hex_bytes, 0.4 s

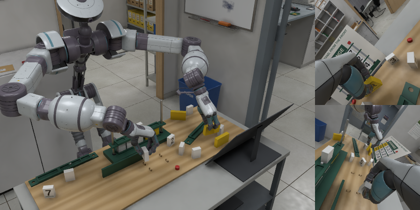R -61 856 1051, 5 100 3, 93 -6 37, 14, tips 21 40 153, 30 74 155, 6 75 154. L 257 858 1254, 22 97 11, -44 0 90, 14, tips 21 -40 152, 30 -74 154, 6 -75 154. Base. Camera 988, 0 51 86, 100 0 0

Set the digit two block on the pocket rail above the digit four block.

A0473C7167AE8CF184FED800800800800800800800800800800800800800800800FF9800800800800800800800800800800800800
